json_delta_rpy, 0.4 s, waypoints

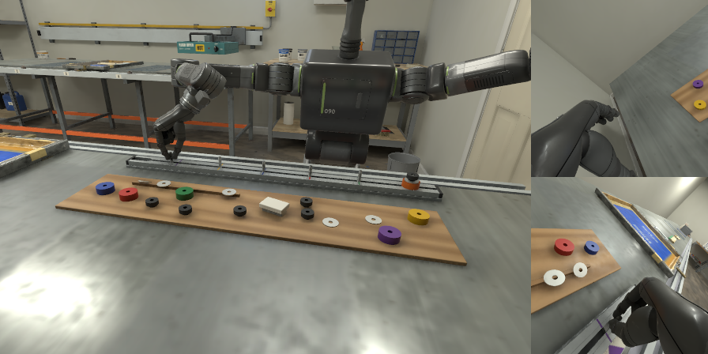R 474 -456 35, 3 -3 -100, 41 -91 4, 0, tips 16 38 124, 17 55 126, 7 45 63, -10 43 56, -22 42 51. L 504 382 333, 0 0 -100, -100 0 0, 96, tips 15 12 123, 21 -106 124, 4 -106 125, -13 -107 122, -28 -104 102. Base. Camera 1186 -51 337, -89 -17 -42, -20 98 2

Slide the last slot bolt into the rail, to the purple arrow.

{"right": {"position": {"x": -0.1, "y": 19.7, "z": 0.1}, "rotation": {"roll": 0.5, "pitch": 0.2, "yaw": 0.0}, "thumb": {"thumb_x": 2.0, "thumb_y": 9.4, "thumb_z": -3.3}, "index": {"index_x": 1.7, "index_y": -10.9, "index_z": -4.0}, "middle": {"middle_x": 0.0, "middle_y": 0.0, "middle_z": -0.1}, "ring": {"ring_x": -0.1, "ring_y": -0.4, "ring_z": 0.0}, "little": {"little_x": 0.3, "little_y": 0.1, "little_z": 0.3}}, "left": {"position": {"x": -0.4, "y": -0.5, "z": 0.4}, "rotation": {"roll": 0.1, "pitch": 0.0, "yaw": 0.0}}, "base": {"forward": 0.2, "left": 0.2, "turn_left": 0.0}}
